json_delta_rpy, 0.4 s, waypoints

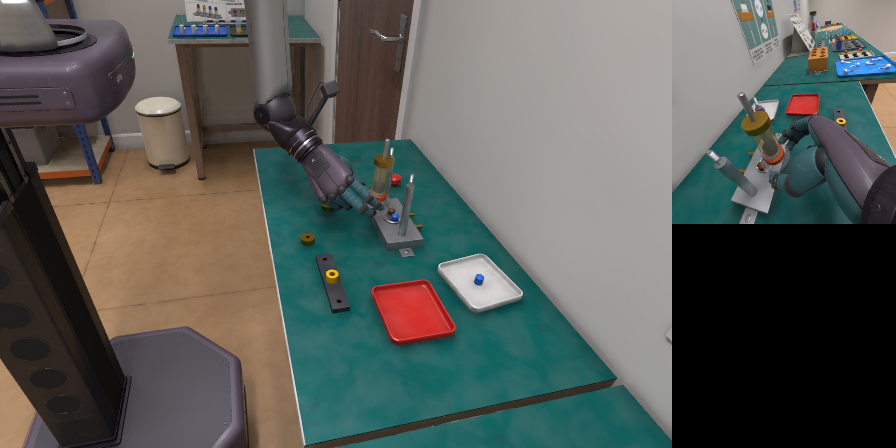R 538 -61 67, 73 -3 -68, -4 -100 0, 42, tips 14 18 124, 23 77 125, 6 74 125, -10 42 56, -22 42 51. Base. Camera 306 -677 485, 21 78 -59, 97 -23 5

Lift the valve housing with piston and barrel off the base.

{"arm": {"position": {"x": -13.2, "y": 110.3, "z": 0.5}, "rotation": {"roll": 0.0, "pitch": -1.0, "yaw": 0.0}, "grip": 0.29, "thumb": {"thumb_x": 2.2, "thumb_y": 13.3, "thumb_z": -2.2}, "index": {"index_x": 0.2, "index_y": -6.0, "index_z": -1.0}, "middle": {"middle_x": 0.3, "middle_y": -6.1, "middle_z": -1.7}, "ring": {"ring_x": -0.2, "ring_y": 0.3, "ring_z": -0.3}, "little": {"little_x": 0.4, "little_y": 0.0, "little_z": 0.0}}, "base": {"forward": 0.0, "left": 0.1, "turn_left": 0.0}}
